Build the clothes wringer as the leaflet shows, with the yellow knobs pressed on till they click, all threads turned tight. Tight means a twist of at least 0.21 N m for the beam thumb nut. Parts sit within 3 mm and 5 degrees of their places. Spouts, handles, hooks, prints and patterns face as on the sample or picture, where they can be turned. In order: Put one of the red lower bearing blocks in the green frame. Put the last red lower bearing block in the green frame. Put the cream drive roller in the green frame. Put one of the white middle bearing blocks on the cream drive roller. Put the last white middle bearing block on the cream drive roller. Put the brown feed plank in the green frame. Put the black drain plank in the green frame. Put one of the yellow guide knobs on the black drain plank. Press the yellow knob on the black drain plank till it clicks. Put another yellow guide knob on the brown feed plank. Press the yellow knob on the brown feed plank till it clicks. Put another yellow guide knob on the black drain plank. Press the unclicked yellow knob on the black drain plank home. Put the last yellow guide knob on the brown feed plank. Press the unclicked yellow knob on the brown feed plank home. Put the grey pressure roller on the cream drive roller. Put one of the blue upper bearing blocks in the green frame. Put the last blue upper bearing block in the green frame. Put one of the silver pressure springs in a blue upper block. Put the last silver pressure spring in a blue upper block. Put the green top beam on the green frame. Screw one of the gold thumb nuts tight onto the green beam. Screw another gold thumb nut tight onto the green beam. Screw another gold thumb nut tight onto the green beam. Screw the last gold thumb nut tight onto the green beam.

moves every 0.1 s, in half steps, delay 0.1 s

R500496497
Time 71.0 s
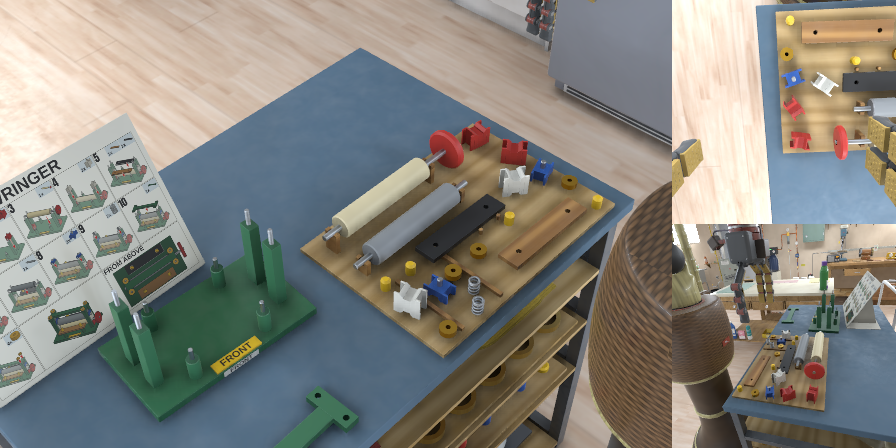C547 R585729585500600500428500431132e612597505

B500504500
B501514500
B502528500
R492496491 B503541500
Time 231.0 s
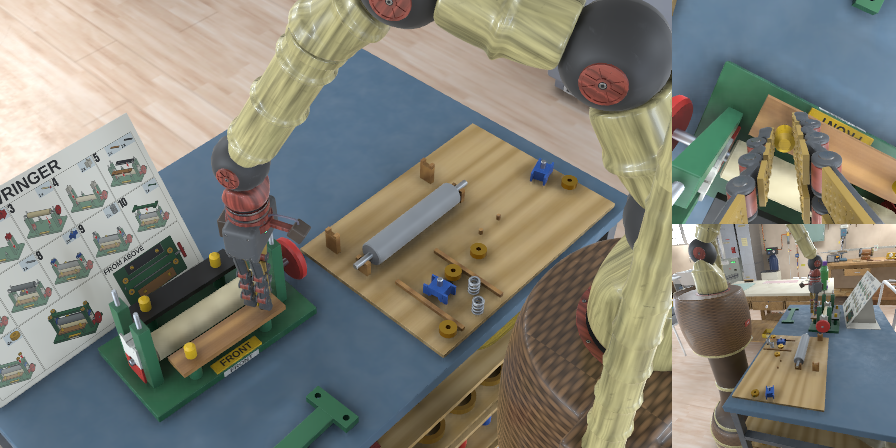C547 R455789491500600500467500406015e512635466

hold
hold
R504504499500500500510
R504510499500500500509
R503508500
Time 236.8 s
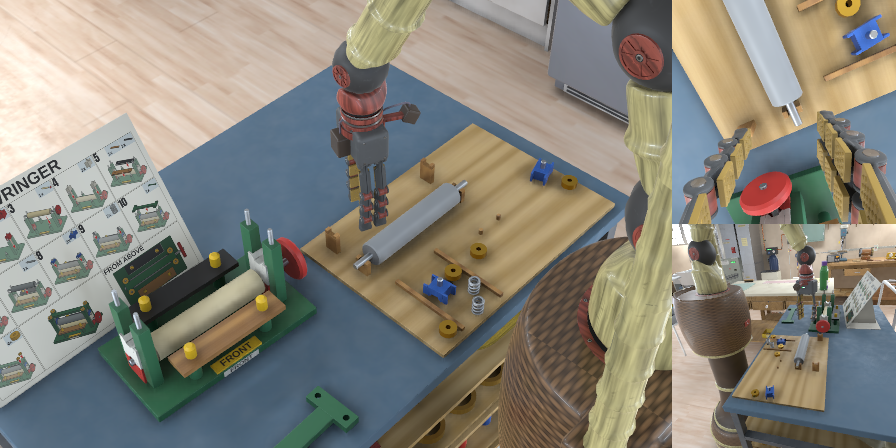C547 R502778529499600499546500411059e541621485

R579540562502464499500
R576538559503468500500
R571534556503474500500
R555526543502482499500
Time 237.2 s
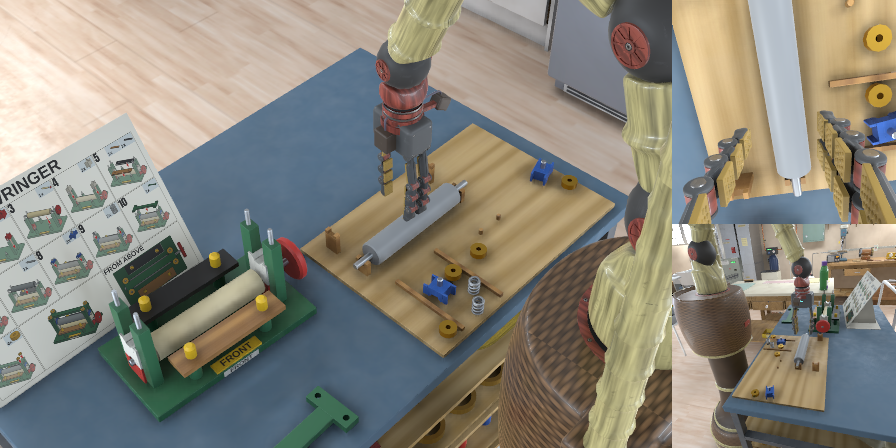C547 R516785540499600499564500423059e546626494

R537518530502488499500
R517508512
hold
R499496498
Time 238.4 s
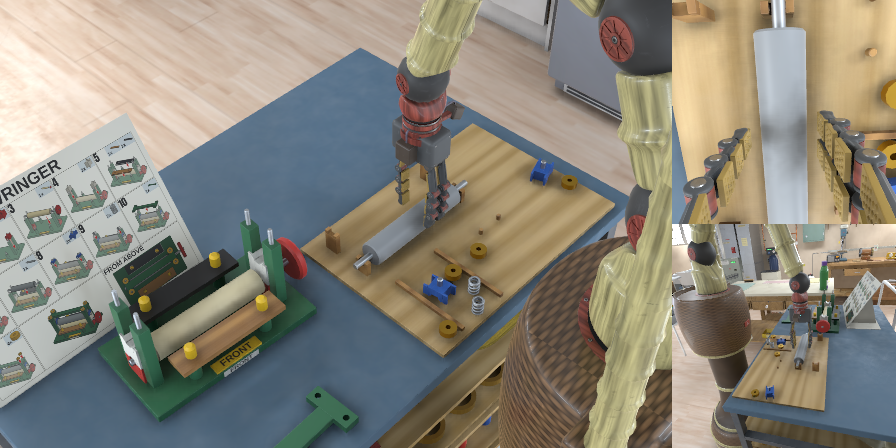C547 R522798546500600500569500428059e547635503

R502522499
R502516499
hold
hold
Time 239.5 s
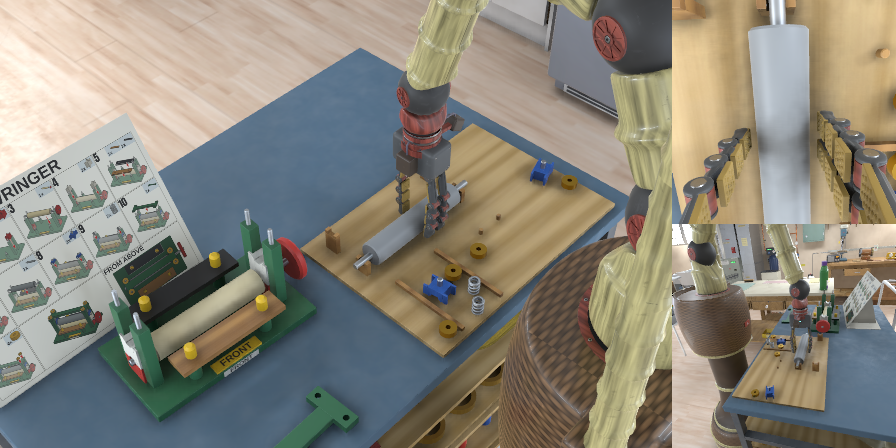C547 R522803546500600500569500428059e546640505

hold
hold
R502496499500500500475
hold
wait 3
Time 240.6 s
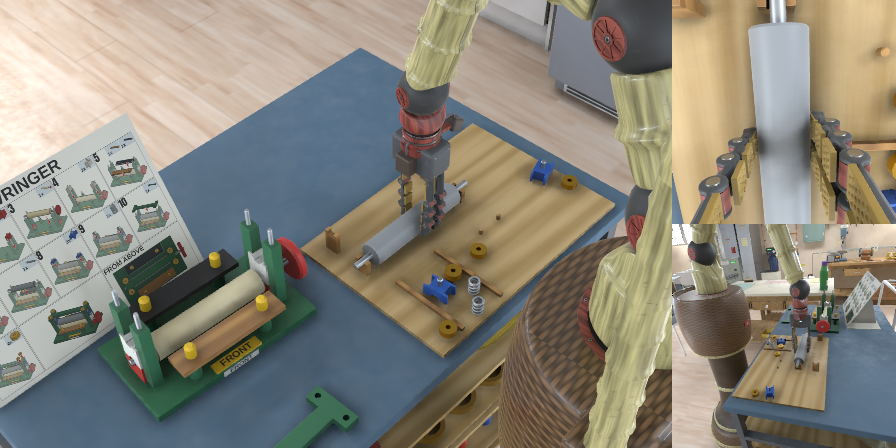C547 R522803546500600500569500428044e546640505

hold
hold
hold
R502490499
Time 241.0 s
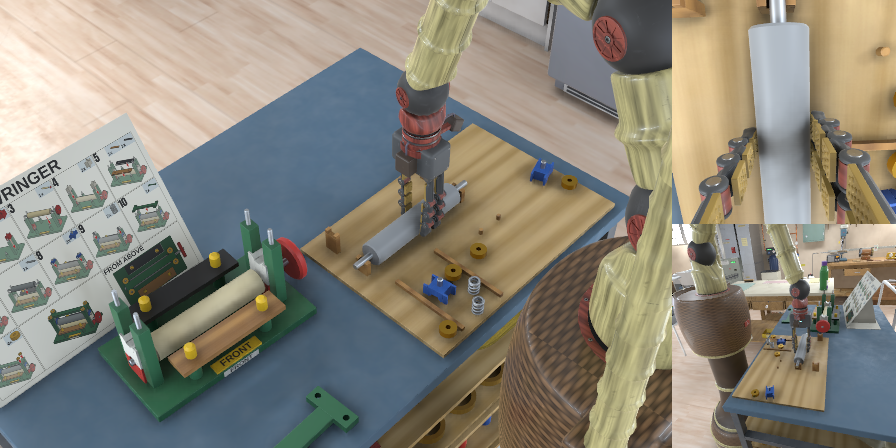C547 R522803546500600500569500428043e546640505

R502478499
R502454499
R500428497
R500402500
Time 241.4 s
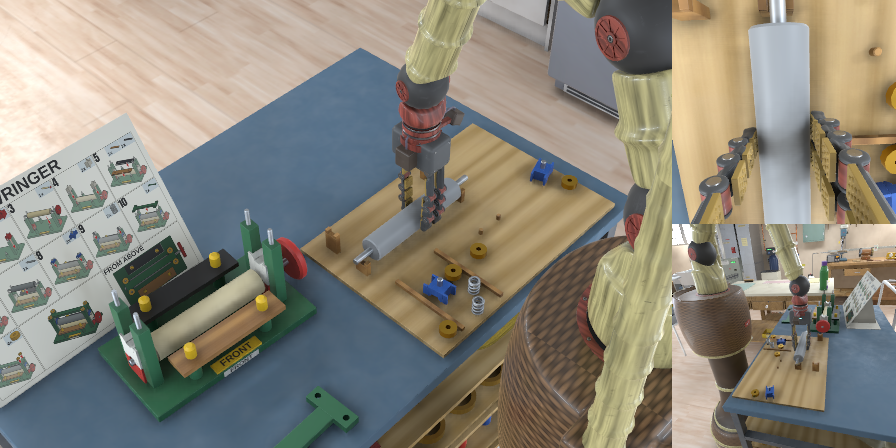C547 R522796546500600500569500428043e548634502

R502390499
R499384498
R495384497
R478392489
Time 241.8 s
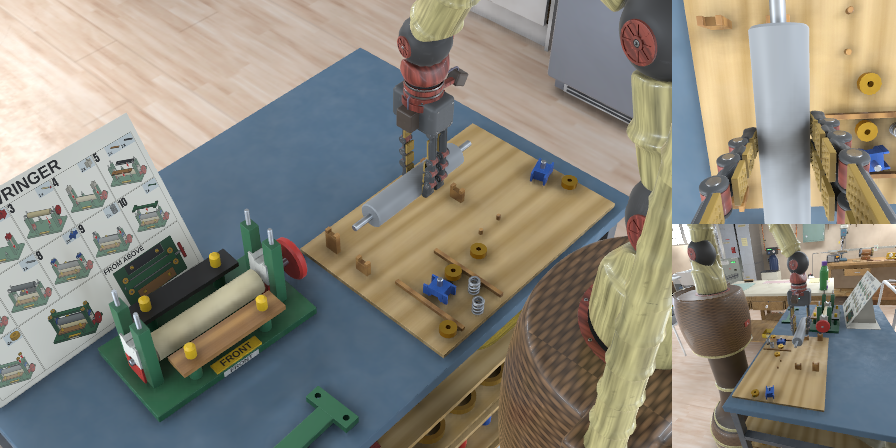C547 R522776545500600501569501428043e552622494

R453410474
R429432457500502500500
R413452449
R406468444498502501500
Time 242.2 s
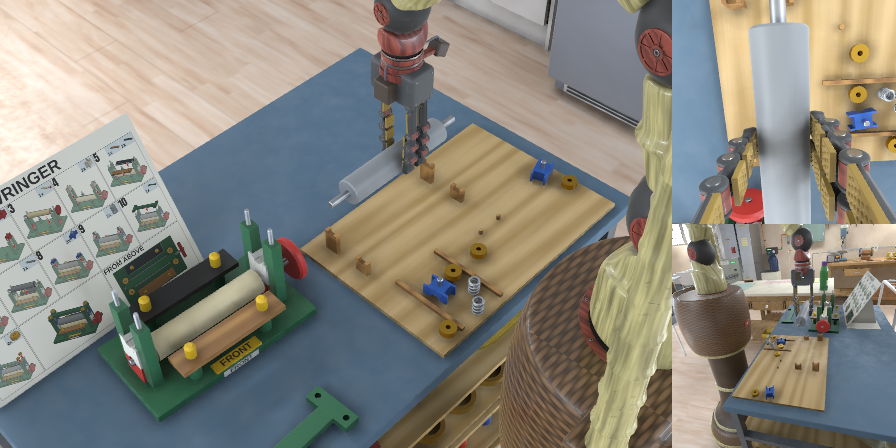C547 R511759539500600501569501427043e553612483

R405476443498502501500
R406478444
R406478444498502501500
R406478444
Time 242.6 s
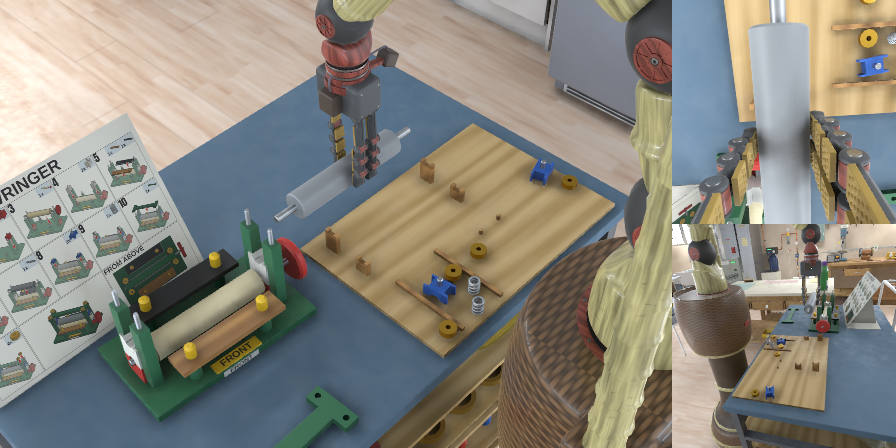C547 R491755527501600501568500426043e545611476

R406478444500502503500
R406478444
R408476446498502504500
R409478445497502503500
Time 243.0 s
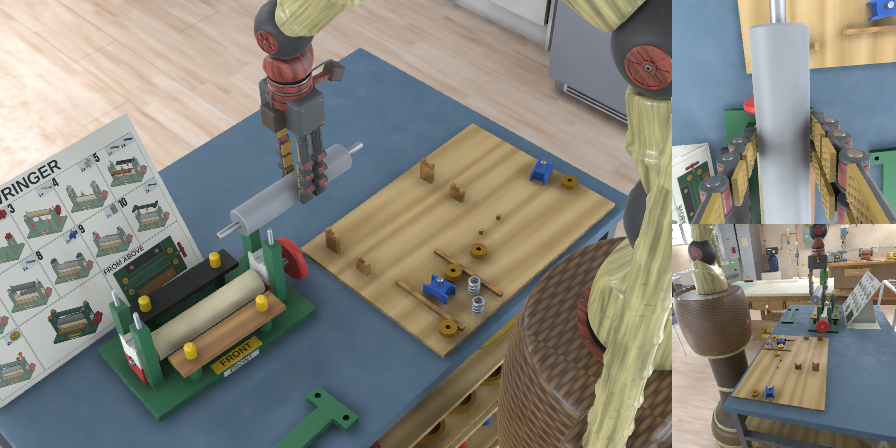C547 R470752515501600501567500425043e536612470

R408478446498502501500
R406478444
R406480444500502503500
R413496447
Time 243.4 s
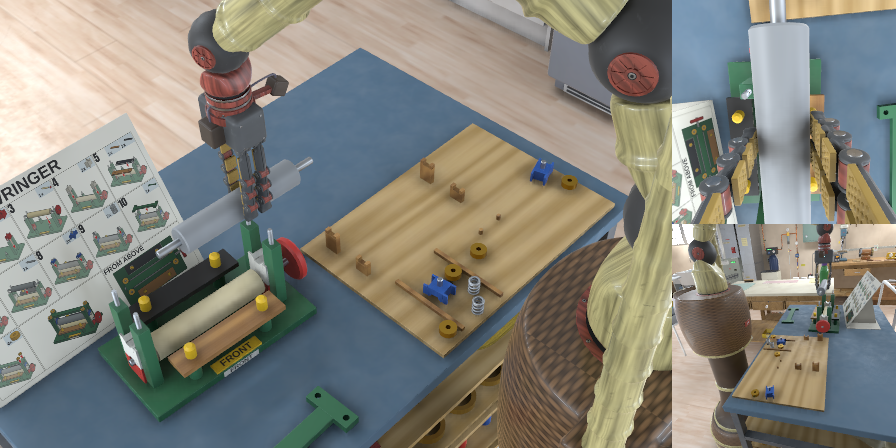C547 R450748503501600500566500425043e526615465

R420522452
R443556464
R471584483
R496598495
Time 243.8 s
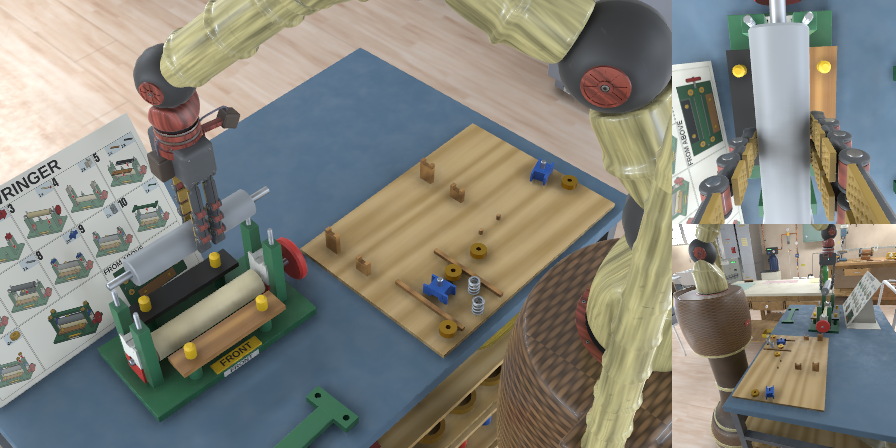C547 R434757494501600500565500424043e515623462

R505592503
R507572502
R506550501
R504526499
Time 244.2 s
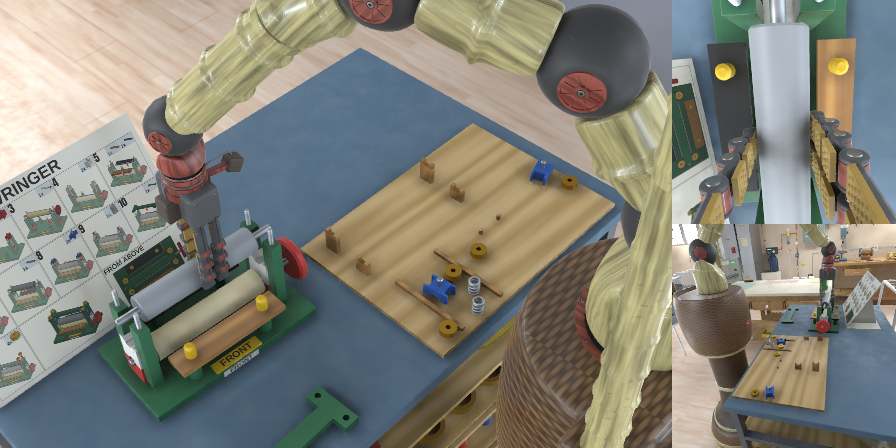C547 R434777494500600500565500424043e507636465

hold
hold
R504492502
hold
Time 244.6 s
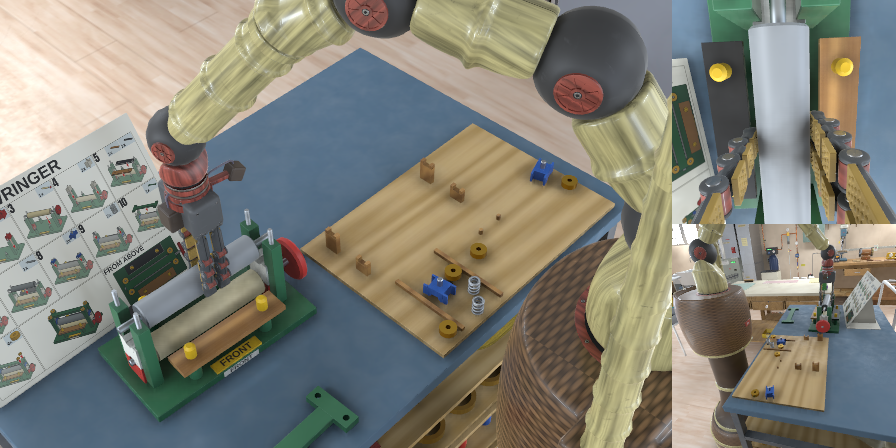C547 R434778494500600500565500424043e506636465

hold
R503494500
R504494502
hold
hold
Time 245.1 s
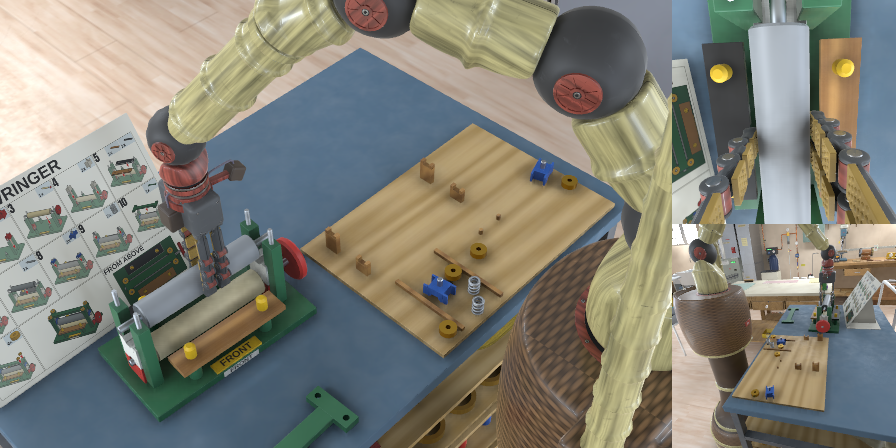C547 R434779494500600500565500424043e506637465

hold
R503502497
R503510497
R503514497
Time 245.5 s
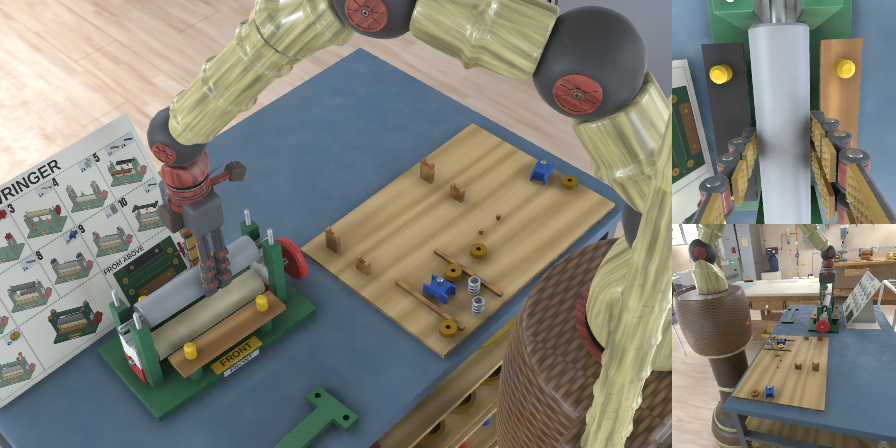C547 R435781494500600500565500424043e506638465

R503510500
R504504499498500501500
hold
hold
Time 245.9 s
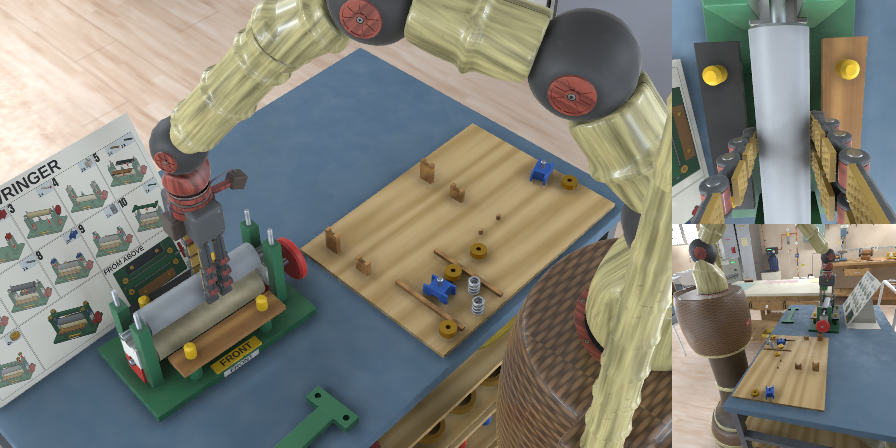C547 R435783494500600500565500424043e505639466

hold
R503492500
R503500500
R503512500
R503520500
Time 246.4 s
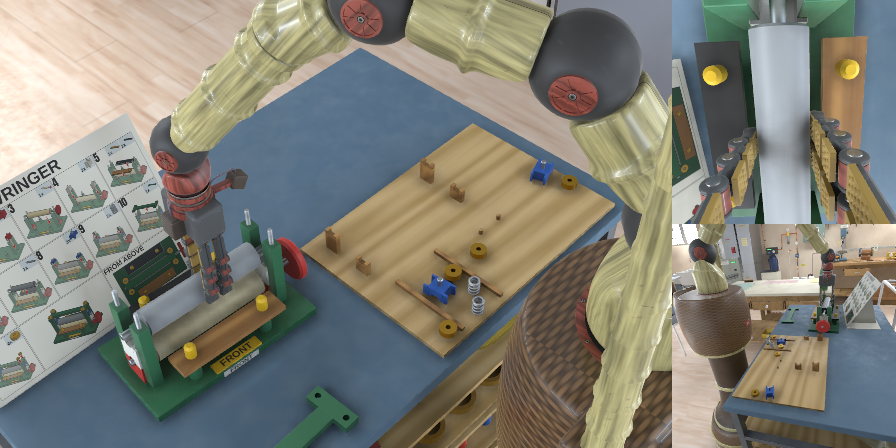C547 R435783494500600500565500424043e505640466

R501516502
R501506502
R504500499
hold
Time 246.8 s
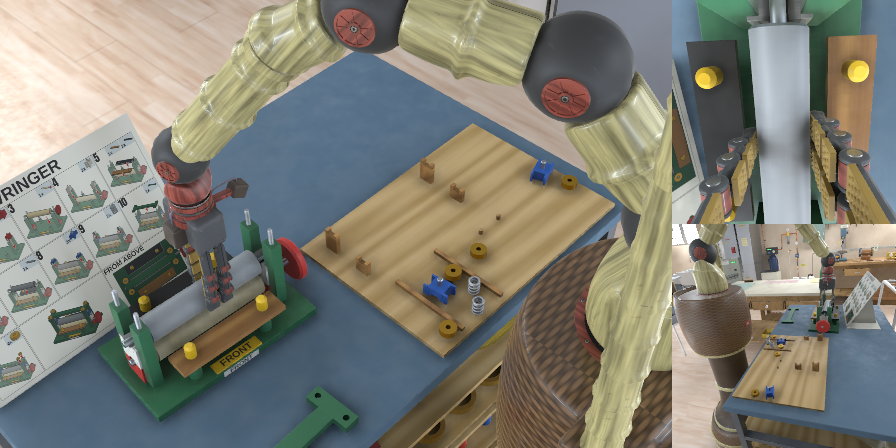C547 R434788494500600500565500424043e503643467

hold
R504498499500500500510
R503498500500500500507
hold
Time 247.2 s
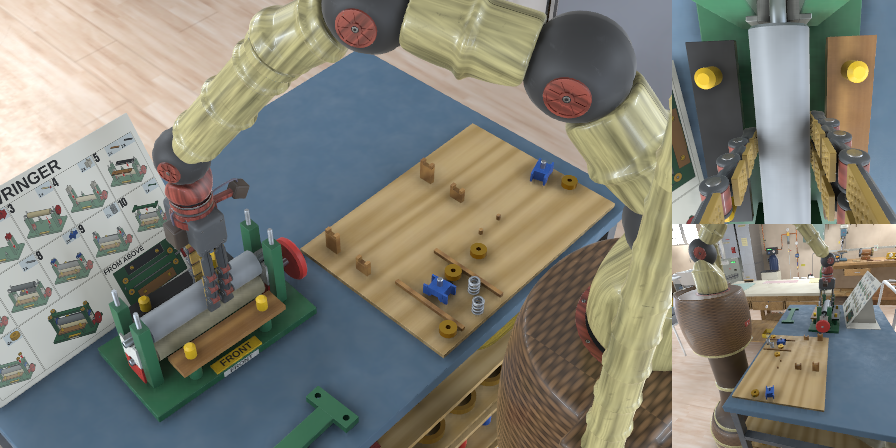C547 R435788494500600500565500424043e503643467

hold
hold
hold
R504488499
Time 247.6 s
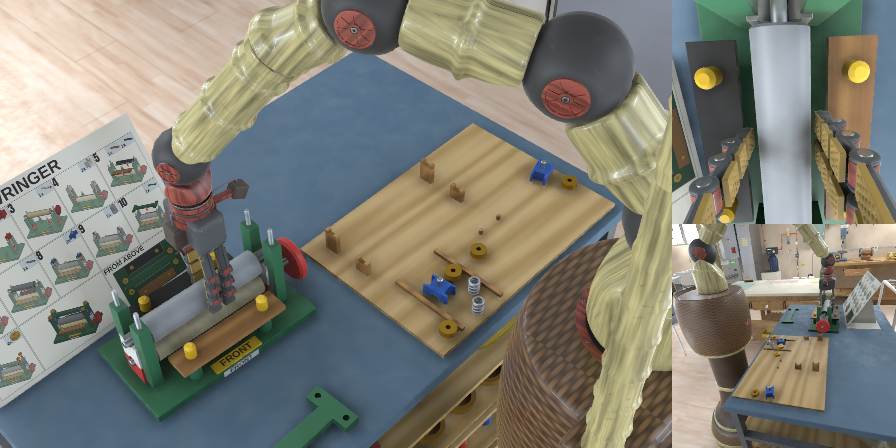C547 R434788494500600500565500424053e503643467

R504472499
R503448500
R503422500
R503402500
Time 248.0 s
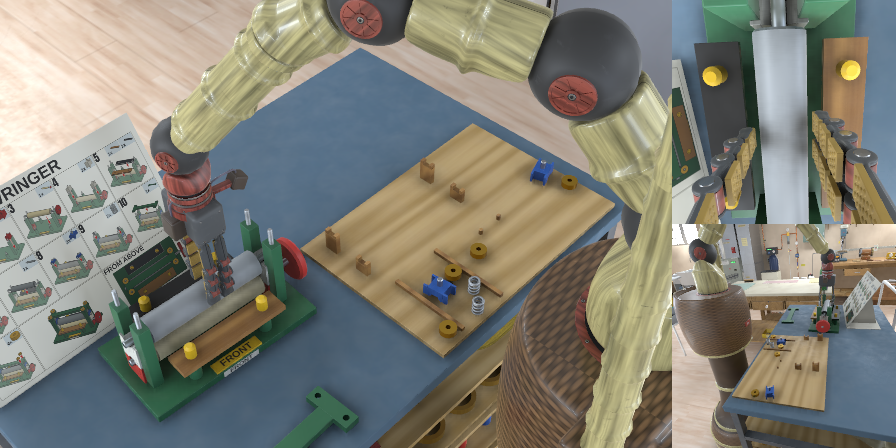C547 R434781494499600500565500424050e505640466

R504390499
R513390500499504498500
R531398503499510498500
R559430509499518498500
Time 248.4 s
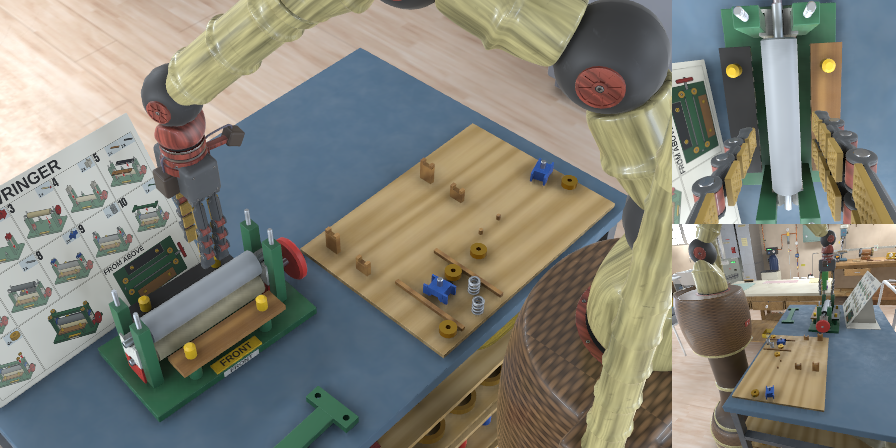C547 R436759494499600500564500423050e513627463

R590476512500528500500
R608516513499536498500
R611532513499542498500
R607538514500546497500
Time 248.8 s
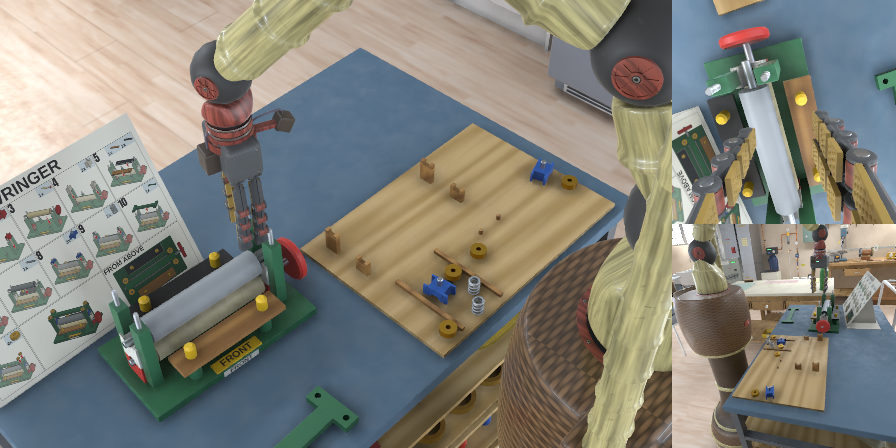C547 R455756497499600499545500411050e524617462

R607540514500550497500
R608538513502554499500
R608538513500556500500
R608538513500554500500
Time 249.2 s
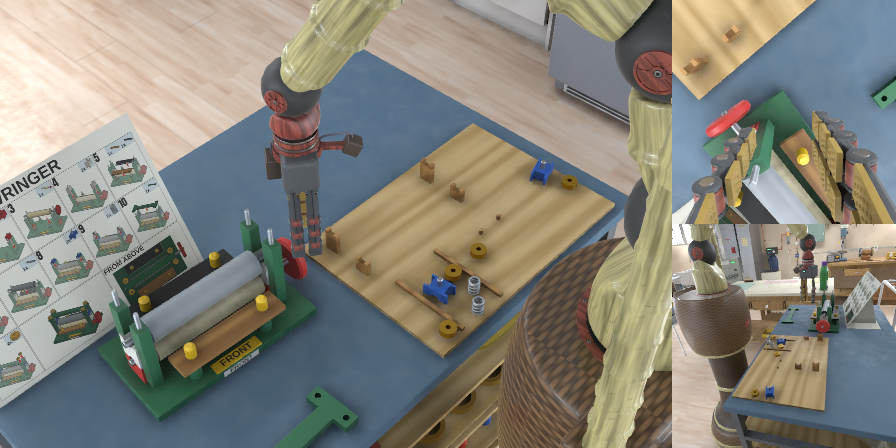C547 R477765500499600500508500400050e533614465

R608538513500554497500
R607538514500552497500
R607538514502550499500
R608540513502546499500
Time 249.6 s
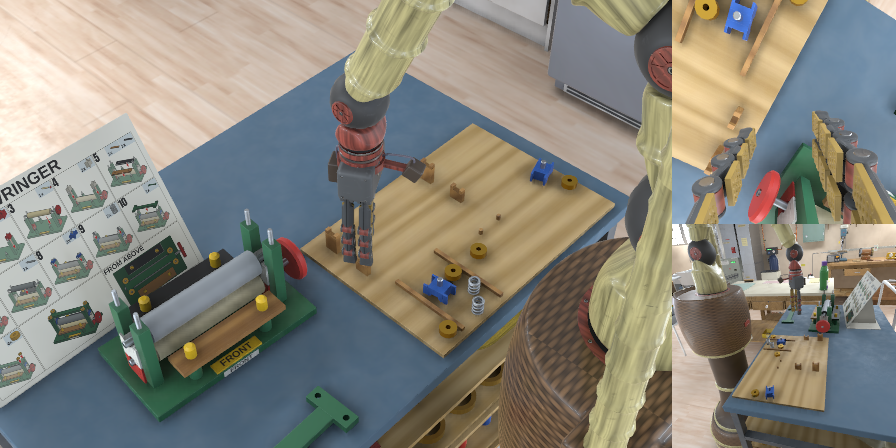C547 R499774503499600500469499405050e540614470

R607540511500542500500
R600544512500536500500
R591552511500528497500
R569554509500518497500
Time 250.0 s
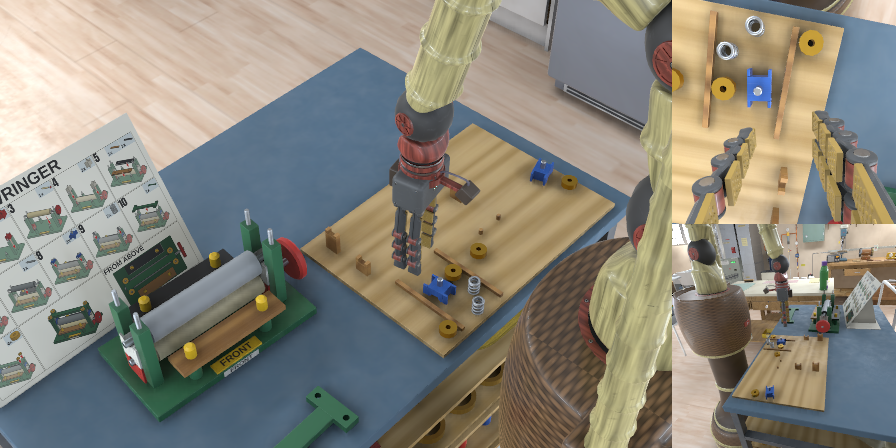C547 R523785506499600499441499419050e548619479

R538546505502508499500
R514532502
hold
R502500496
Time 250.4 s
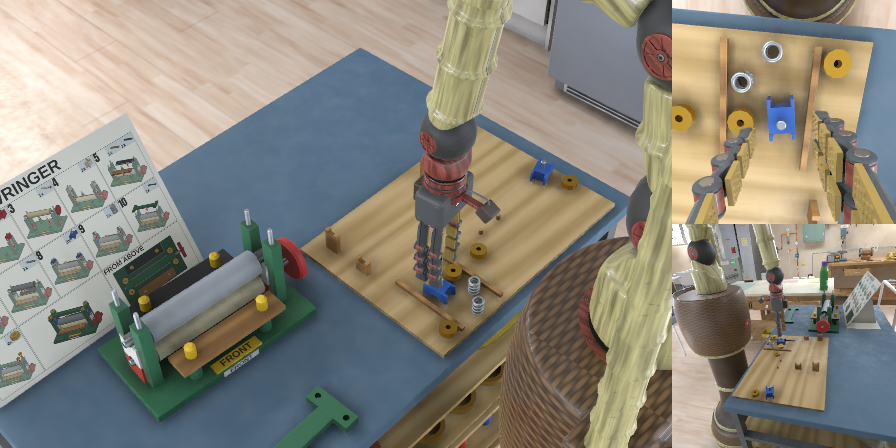C547 R528793507500600500438500422050e547623484

hold
hold
hold
hold
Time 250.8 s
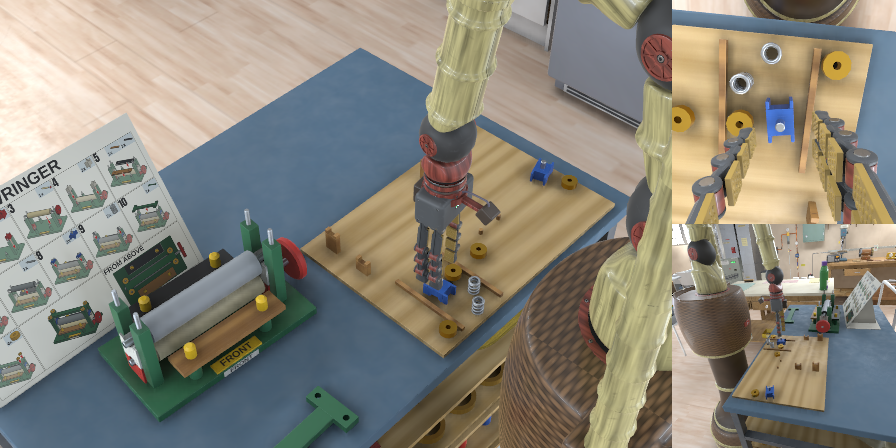C547 R528793507500600500438500421050e547624484

R501498502
hold
hold
hold
R503512500500500500488
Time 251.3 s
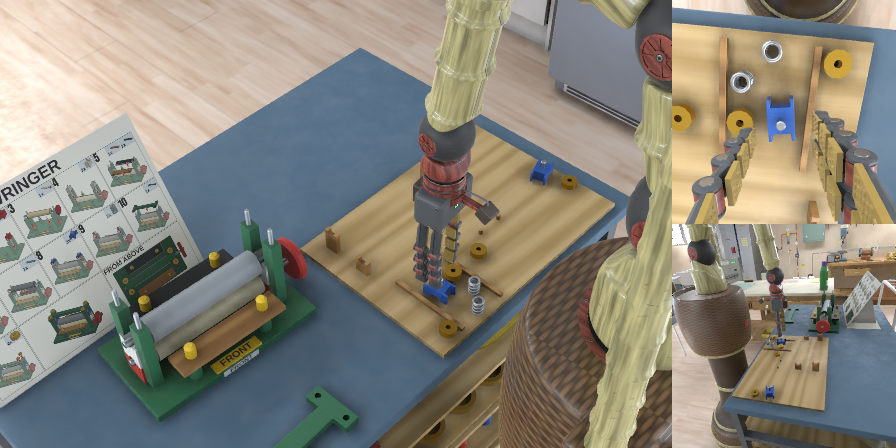C547 R528793507500600500438500421050e547624484

R506528501
R506536501
R501532502
R502522499
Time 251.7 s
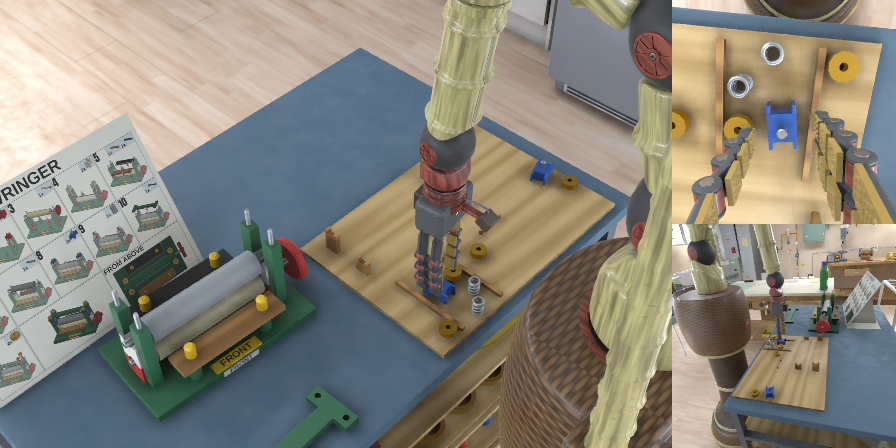C547 R528798507500600500438500421050e545628487

R502514496
R500510497
R500510497
R502506499
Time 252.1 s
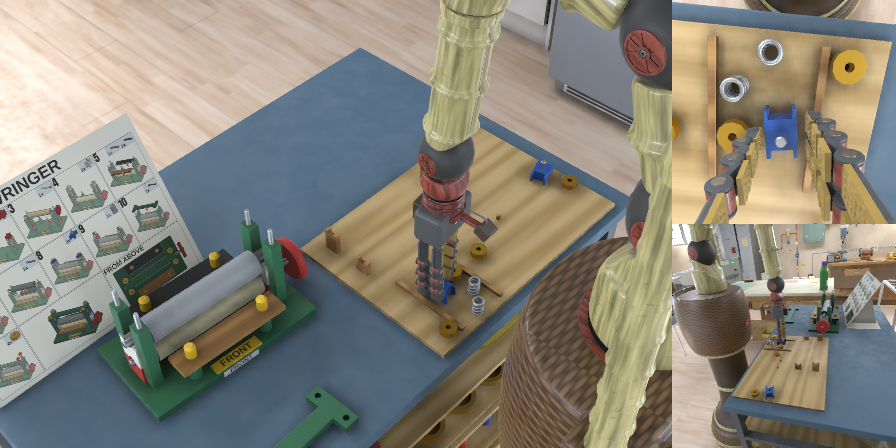C547 R528803507500600500438500421038e543632489

hold
hold
hold
hold
hold
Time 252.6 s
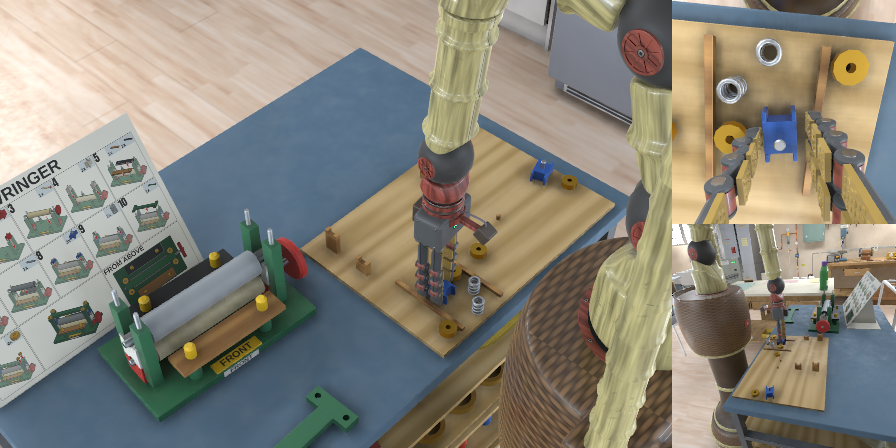C547 R528804507500600500438500421038e542633489

hold
R503496497
hold
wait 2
R502498499500500500483
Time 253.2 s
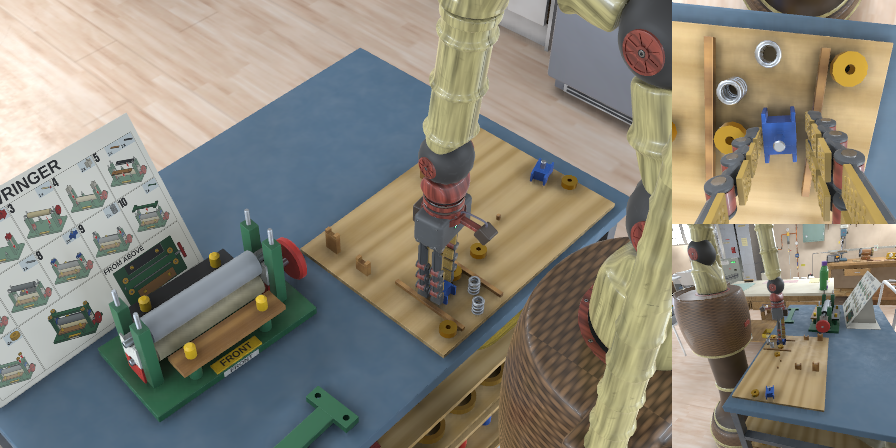C547 R528804507500600500438500421038e543633489

hold
hold
hold
hold
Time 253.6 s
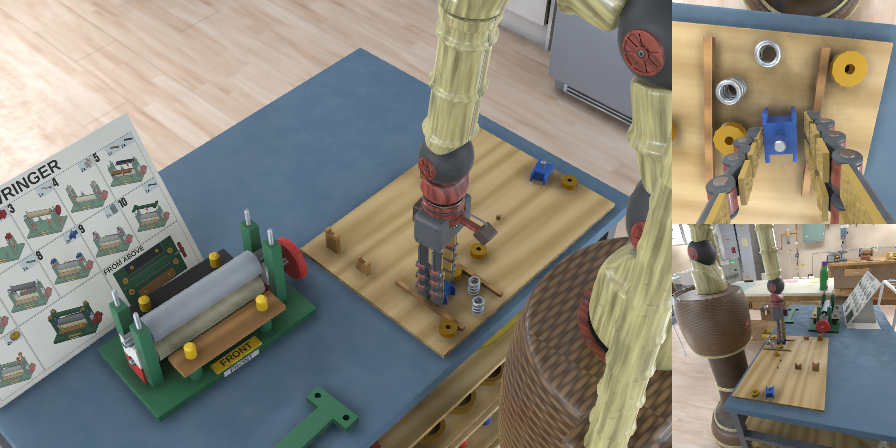C547 R528804507500600500438500422034e542633489

hold
hold
hold
R503498500500500500490
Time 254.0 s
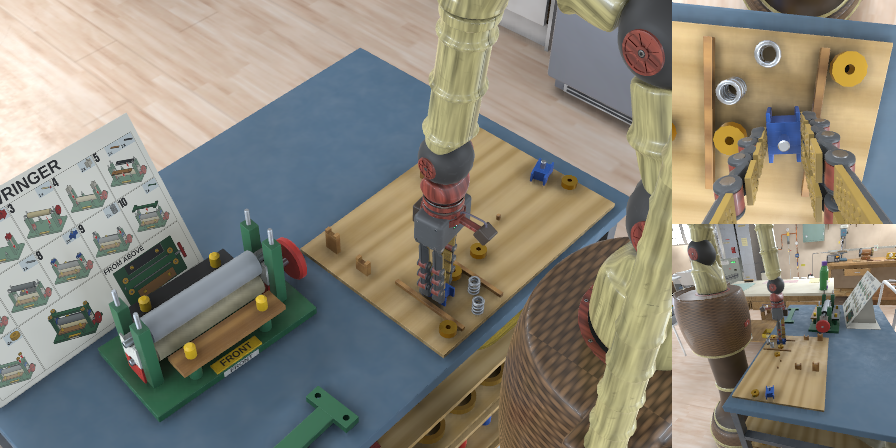C547 R528804507500600500438500421029e542633489

hold
R503490500
R500478500
R489460496
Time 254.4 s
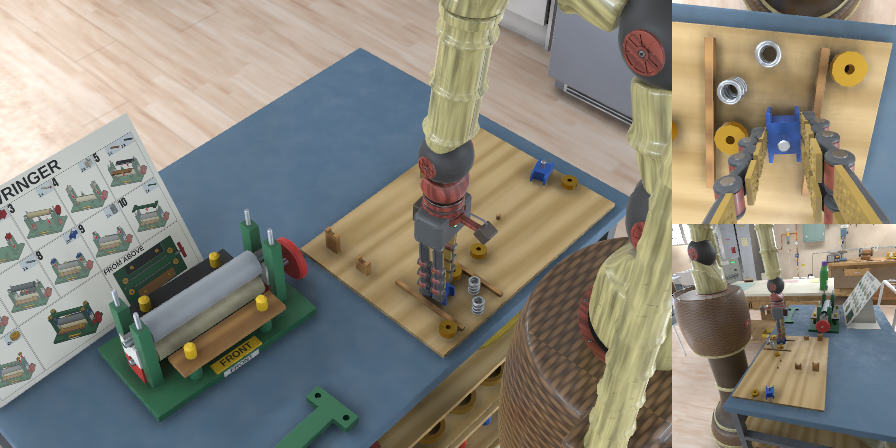C547 R528803507500600500438500422029e543632489

R472442491
R448434483500502500500
R420436474
R401442469498504501500
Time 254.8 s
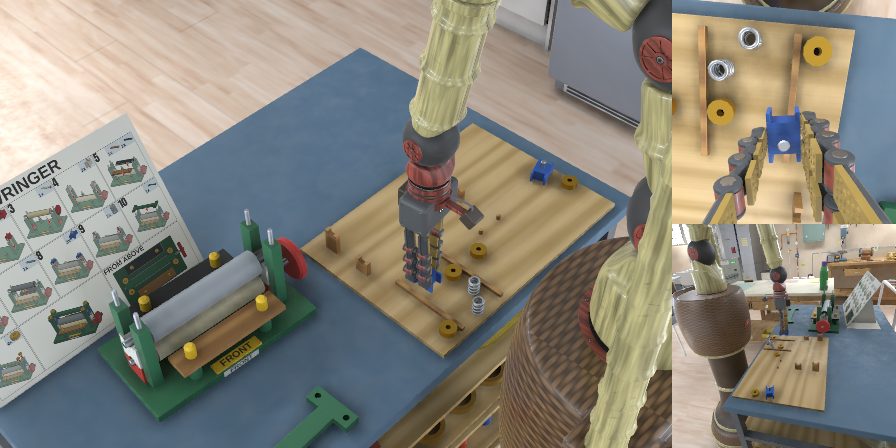C547 R517790503500600501437501422029e542622478

R390446468498506501500
R390450468498506501500
R391452467498506501500
R391450467498506501500
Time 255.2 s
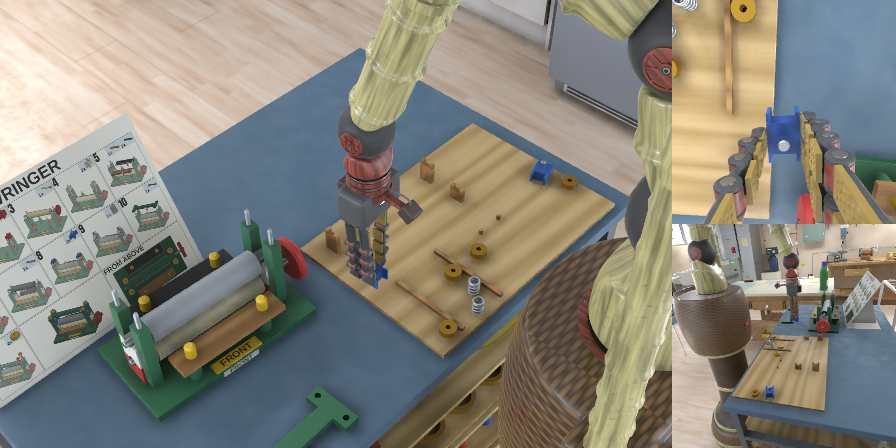C547 R497780497501600501435501424029e536618470

R391450467498506501500
R391450467498506501500
R391452467498506501500
R390450468500506503500
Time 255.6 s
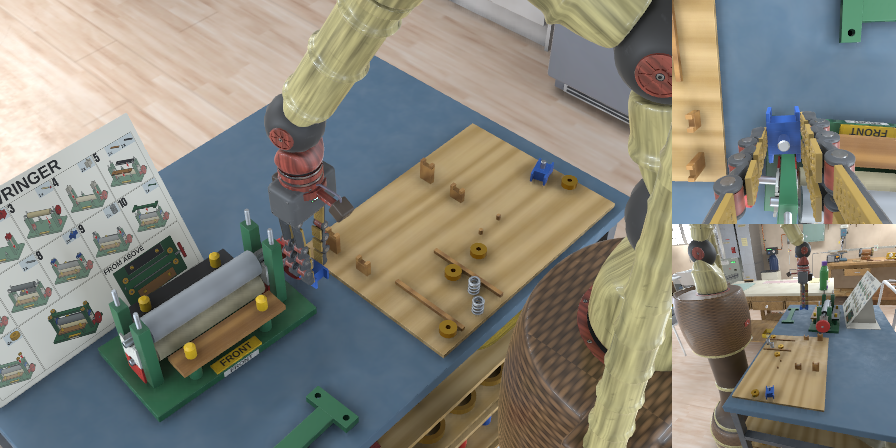C547 R473770490501600501431501427029e529617463

R390450468500506503500
R391450467498508501500
R393452466498508501500
R392450469500506503500
